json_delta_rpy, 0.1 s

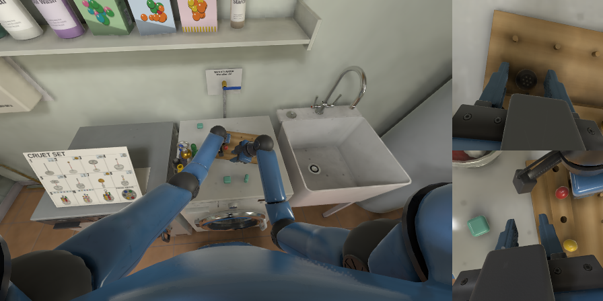R 548 -83 99, 32 45 -83, 94 -25 22, 34. L 709 -39 28, 49 -12 -86, -25 -97 -1, 55. Base. Camera 102 -6 813, 56 -5 -83, -8 -100 0

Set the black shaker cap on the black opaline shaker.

{"left": {"grip": 0.16}}
